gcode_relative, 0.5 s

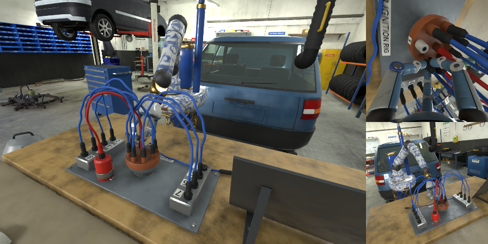R 643 192 117, 57 -4 -82, 80 -20 56, 11, tips 0 -9 141, 13 8 144, -12 9 144. Base. Camera 1090 559 432, -84 -37 -39, -41 91 3

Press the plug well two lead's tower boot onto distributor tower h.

G91 G1 X-1.8 Y0.8 Z8.9 A0.0 B0.0 C0.0 S12.5
M100 (thumb) 0.0 -4.1 1.4
M100 (index) 7.4 3.2 2.8
M100 (middle) -6.1 3.7 2.6
